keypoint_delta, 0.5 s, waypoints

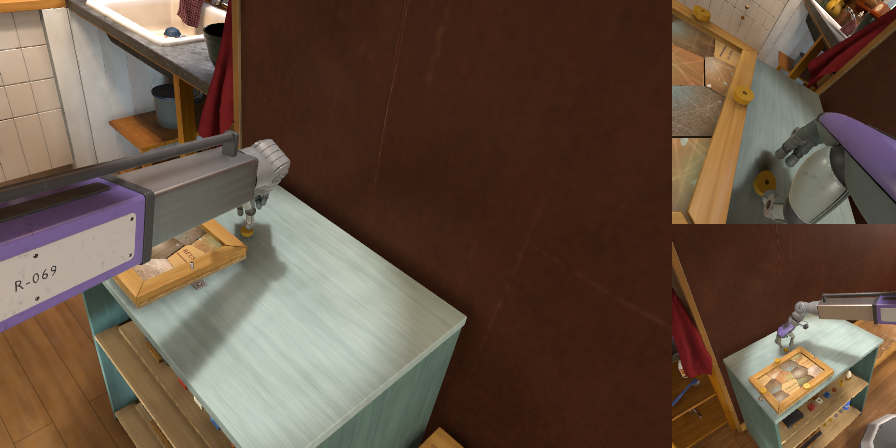R -132 670 927, 0 100 0, -34 0 94, 38, tips 15 21 121, 24 74 122, 6 74 122, -8 31 78, -18 32 70. Base. Camera 719, 6 58 81, 100 -10 0

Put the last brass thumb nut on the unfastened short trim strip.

R500532500502500496498500504t500500500i500500500m500501500r500500499l501499499 B500500500
